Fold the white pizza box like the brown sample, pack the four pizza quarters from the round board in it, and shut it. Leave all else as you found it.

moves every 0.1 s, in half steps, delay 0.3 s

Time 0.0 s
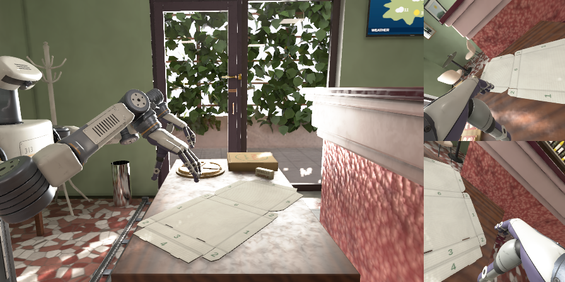C510 R475559444500600500600500499096t515488623i521606624m504606625r487607622l472604602e410544379 L464558552500600500400500501096t515512623i521394624m504394625r487393622l472396602e394553607

hold
R485506518514504510500 L506504500500500498500
R463514545535508527500 L514510500500502496500
R444522568553512542500 L520516503498504494500
R440522574559512546500 L522518505498504492500
R440514574559514548500 L522518505498504492500
R444504572559514548500 L522518503500504492500
R448490569557514548500 L522518501500504494500
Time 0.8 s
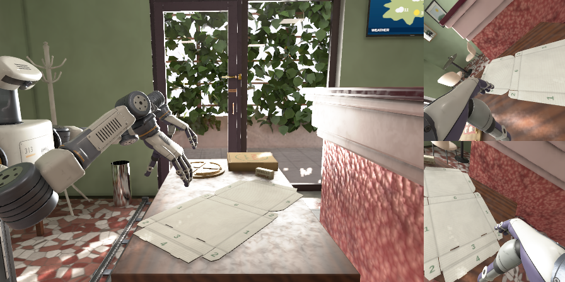C510 R466562454482595525598520496096t515488623i521606624m504606625r487607622l472604602e411547380 L467560552503600500400503503096t515512623i521394624m504394625r487393622l472396602e394554607

R452480565557514548500 L522518501498504494500
R456468559557514550500 L522518501498504492500
R462462553555514552500 L522518503498504492500
R469452547553512552500 L522518503498504492500
R475446539553512554500 L522518503498502492500
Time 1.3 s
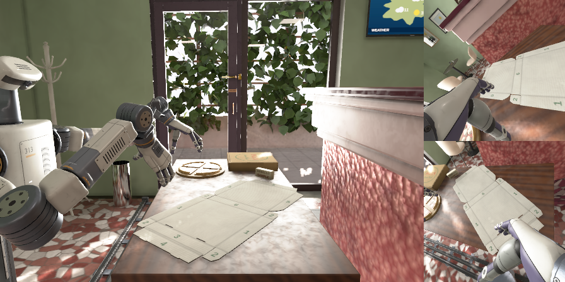C510 R452559473455558568581558504096t515488623i521606624m504606625r487607622l472604602e411559381 L473565553509600498401509506096t515512623i521394624m504394625r487393622l472396602e393557607

R483440532553512554500 L522518503500502492500
R491436524550512555500 L522516503500504494500
R500434516550512555500 L522518501498504494500
R506434508548512557500 L522518503498504492500
R514434500548510557500 L522518503498504492500
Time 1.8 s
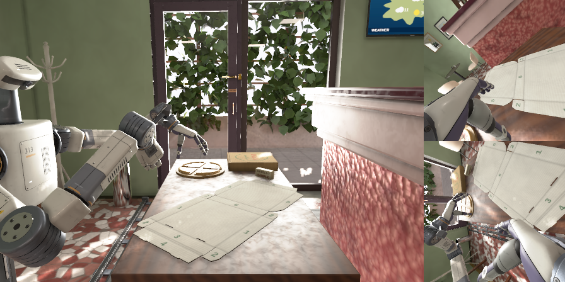C510 R445543484451499587550582529096t515488623i521606624m504606625r487607622l472604602e410571384 L478569553515599498402515509096t515512623i521394624m504394625r487393622l472396602e392560608

R520432493546510557500 L522518503498504492500
R528436485546508559500 L522518501498504492500
R535440477546508559500 L522518503500504492500
R543448471546508559500 L522518503500504494500
R549452465544508559500 L522518503498504494500
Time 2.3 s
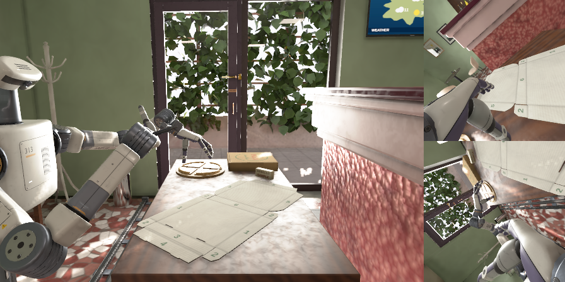C510 R449524485473445579513579560096t515488623i521606624m504606625r487607622l472604602e408581388 L484574554521598496403521512096t515512623i521394624m504394625r487393622l472396602e391563608

R555460460544506559500 L522518501498504494500
R559466456544504559500 L522518503498502492500
R563478452544504561500 L522516503498502492500
R568486446544504561500 L522518503498504492500
R570496444544504561500 L522518503500504492500
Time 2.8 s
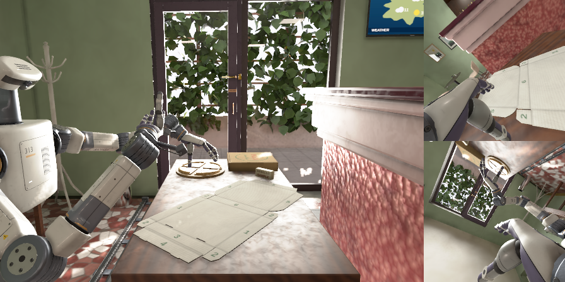C510 R462511475515416552483549585096t515488623i521606624m504606625r487607622l472604602e406589391 L490578554526596494405527515096t515512623i521394624m504394625r487393622l472396602e391566607

R570504444544504561500 L522518503500504492500
R570514444544504561500 L522518503498504494500
R570526442544502559500 L522518503498504494500
R572538442544502559500 L522518501498504492500
R570546442544502561500 L522518503500504492500
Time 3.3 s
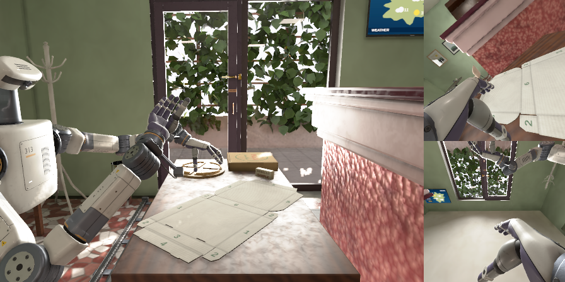C510 R481509461561423519472501596096t515488623i521606624m504606625r487607622l472604602e403593392 L496582555532594492407533518096t515512623i521394624m504394625r487393622l472396602e391569606

R564554446544504561500 L522518503500504492500
R558566448544504561500 L522518503498502494500
R553576451544504559500 L522520501498502492500
R551584455544504561500 L522520503498504492500
R543590459542504561500 L522520503498506492500e502506496
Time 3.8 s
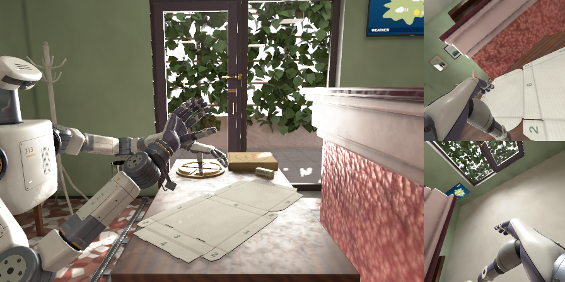C510 R499521446592462494486453587096t515488623i521606624m504606625r487607622l472604602e401594388 L501587555538592491410539521096t515512623i521394624m504394625r487393622l472396602e391572605

R535596463542504561500 L520520503498504492500e502504496
R525602469542504561500 L518518503500504492500
R519606475542504563500 L514518500500502494500
R509610480540506563500 L512518502
R500610484540506563500 L510518500
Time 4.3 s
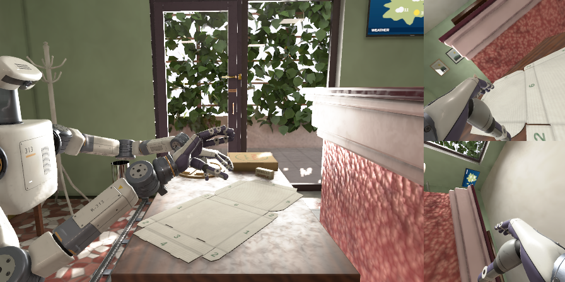C510 R510546435598517487521426564096t515488623i521606624m504606625r487607622l472604602e398591383 L507591556543589488414545523096t515512623i521394624m504394625r487393622l472396602e392574604

R488612490538506563500 L508516500
R478608495538506565500 L504518500
R474604501534506563500 L502518500
R476598501532506559500 L500518500
R482592501523504543500 L500518500
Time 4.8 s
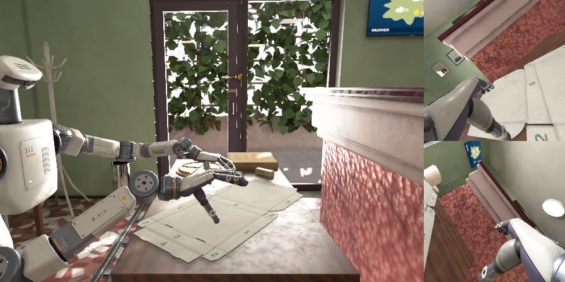C510 R510575431574568498564432536096t515488623i521606624m504606625r487607622l472604602e397590379 L510596556545589488415547524096t515512623i521394624m504394625r487393622l472396602e393576602

R488582502511502520500 L500518500
R494560502 L500514500
R498528500
R500506500500500500500
hold
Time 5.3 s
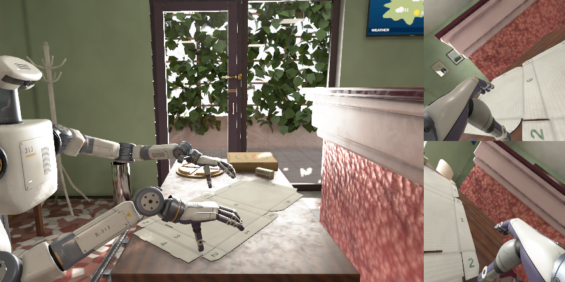C510 R504599432545588512586453522096t515488623i521606624m504606625r487607622l472604602e395592380 L510600556545588488415547524096t515512623i521394624m504394625r487393622l472396602e393577601

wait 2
R500502498 L500504498
R498506494 L500508496
R498510492500502500500 L500512494500502498500
R498512492 L502512494
R498510494 L500512494
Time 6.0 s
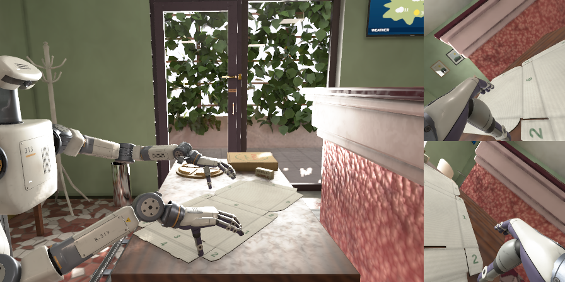C510 R504601432545588512585453522096t515488623i521606624m504606625r487607622l472604602e394594380 L510601556545588488415547524096t515512623i521394624m504394625r487393622l472396602e393578601

R498512494 L500510494
R498512498 L500510496
R498514498 L500512498
R500512500 L500514500
R500500500 L500500500
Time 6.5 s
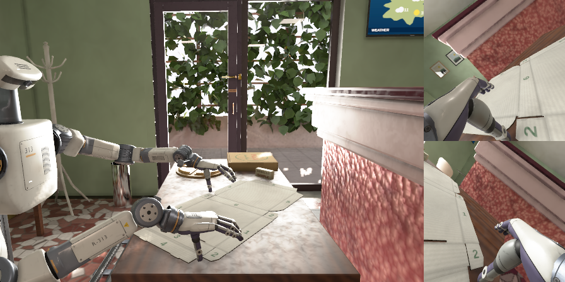C510 R503604430546588511586453521096t515488623i521606624m504606625r487607622l472604602e392595379 L510604554546588487415547525096t515512623i521394624m504394625r487393622l472396602e392579601

hold
hold
hold
hold
hold
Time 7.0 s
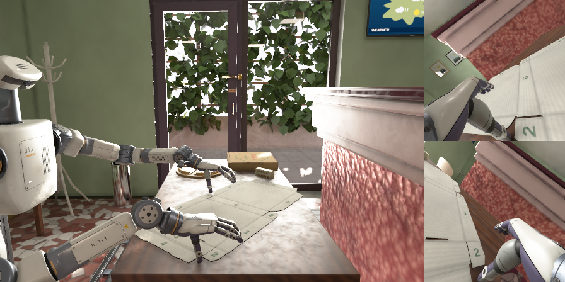C510 R503604430545588511586453521096t515488623i521606624m504606625r487607622l472604602e392595379 L510604554545588487415547525096t515512623i521394624m504394625r487393622l472396602e393580600

R504504504 L506504494
R504506508500498500500 L510506488498498500500
R504506512 L513508482
R504506514 L513508482
R502506516 L515508478
R497506518t503501501 L515508480500500500500t503498501
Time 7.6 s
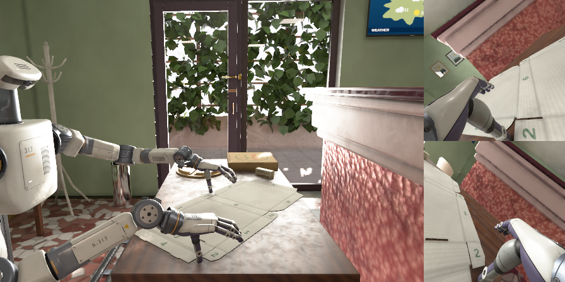C510 R503604431545588511586453522096t514487623i521606624m504606625r487607622l472604602e392595380 L511604553546588487415547524096t514513623i521394624m504394625r487393622l472396602e393580599

R479506519500490498500 L518508487500502500500
R459506521502478498500 L522508493500504500500t504497501
R445506520502472498500t503499500 L522508497500506498500
R443506520502474500500t503497499 L520508497t502495502
R462506515500482500500t503496499 L514508498498504498500t502495502
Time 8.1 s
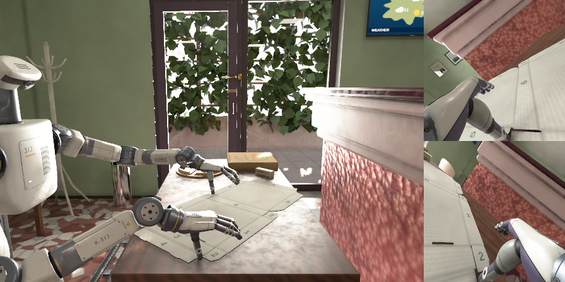C510 R502604435545588512585453524096t514489623i521606624m504606625r487607622l472604602e392596380 L514605549545588487415547524096t514514622i521394624m504394625r487393622l472396602e397581596

Rt503495499 Lt501495502
R498506504 Lt501494502
Rt502495498
hold
R482506507502492500500 L506508498
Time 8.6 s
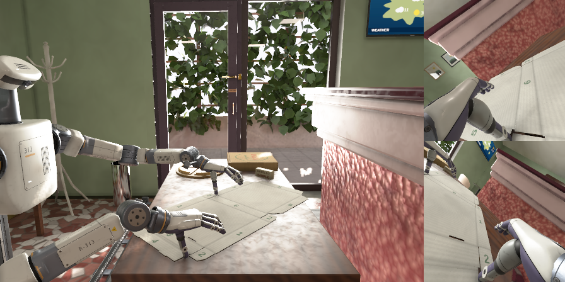C510 R492604438544588520579452538096t515490624i521606624m504606625r487607622l472604602e387594373 L517605549544589485416546527096t516514622i521394624m504394625r487393622l472396602e400579594

R449504521502478500500t501497499 L512506494500504496500t500496501
R421504530502466498500 L516506492500508496500
R409504533502462498500 L516506490500508496500
R409506535502462498500 L514506488498506498500t500497501
R409506537502462500500t501497499 L510506486498508498500
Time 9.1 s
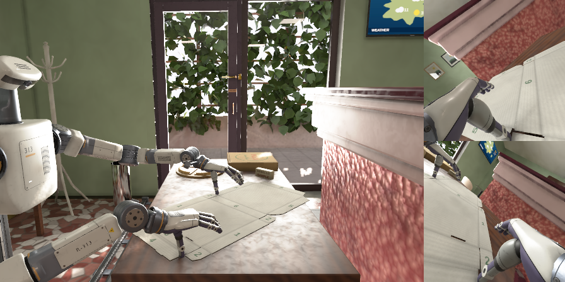C510 R488604440542588523577452542096t516487623i521606624m504606625r487607622l472604602e385593371 L518605548544588485416547528096t516512623i521394624m504394625r487393622l472396602e400579593

R409506537502464500500 L508506484498508498500t500498501
R409506537502464500500 L504506484500508498500
R409506537502464500500t504498499 L503506480500508498500t501499500
R411506537502464500500 L501506480498508498500t503500500
R409506539504466500500 L501506478498506498500
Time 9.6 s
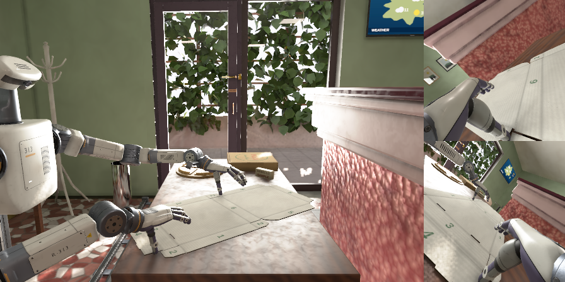C510 R466604449534587536559450564096t513487623i521606624m504606625r487607622l472604602e376587361 L520604545544588481419548534096t514510624i521394624m504394625r487393622l472396602e403578591

R411506539504466500500t504500500 L497504478498506498500t504501500
R409508541504466502500t505500500 L495506474500506498500t504501500
R411510541502464502500t505499500 L493506474498508498500t505502500
R411510541504466500500t504498499 L491506472498508500500t505502500
R411504541504466500500t501497498 L489506472498506500500t506503500
